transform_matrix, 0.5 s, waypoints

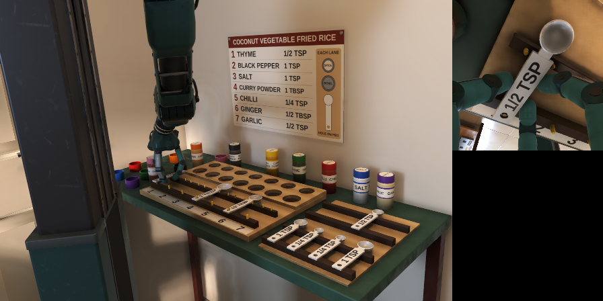R -6 536 48, 2 -5 -100, 62 -79 5, 26, tips 0 -25 152, 17 10 151, -17 10 152. Base. Camera 109 -698 479, 6 96 -28, 99 -8 -7
matrix: 0.786 0.617 0.016 -0.006 0.617 -0.785 -0.047 0.536 -0.016 0.047 -0.999 0.048; gripper: 0.026; thumb: 0.000 -0.025 0.152; index: 0.017 0.010 0.151; middle: -0.017 0.010 0.152
base: 0.000 0.000 0.000

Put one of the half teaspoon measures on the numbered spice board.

matrix: 0.786 0.618 0.008 -0.006 0.617 -0.785 -0.047 0.535 -0.023 0.042 -0.999 0.039; gripper: 0.025; thumb: 0.000 -0.030 0.151; index: 0.017 0.010 0.152; middle: -0.015 0.009 0.151
